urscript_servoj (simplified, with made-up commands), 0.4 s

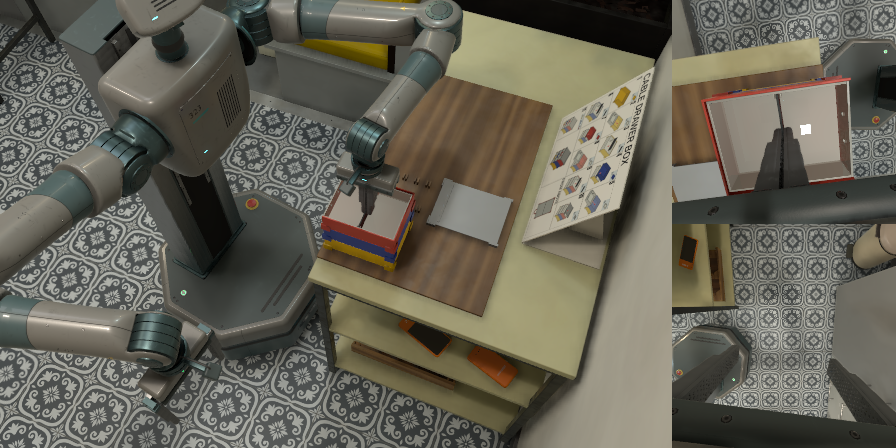R joints -7 114 10 114 112 -82 26, 442 -510 261, 0 0 -100, 0 -100 0, 128. L joints 95 24 -91 117 -86 89 12, 493 42 149, 0 0 -100, -99 -15 0, 2. Torso joints 667. Base. Camera 881 -627 1439, -29 40 -87, 85 52 -4
right: servoj([-0.1269, 1.9879, 0.1701, 1.9903, 1.9633, -1.4321, 0.4543])
right: rq_move(0)
left: servoj([1.6522, 0.4148, -1.5913, 2.0368, -1.5040, 1.5463, 0.2008])
left: rq_move(252)
set_torso([0.667])
set_base([0.000, 0.000, 0.0000])

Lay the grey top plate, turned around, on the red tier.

right: servoj([-0.1220, 1.9866, 0.1684, 1.9916, 1.9633, -1.4345, 0.4546])
left: servoj([1.6523, 0.4139, -1.5915, 2.0395, -1.5043, 1.5471, 0.2042])
left: rq_move(222)
set_base([0.000, 0.000, 0.0003])
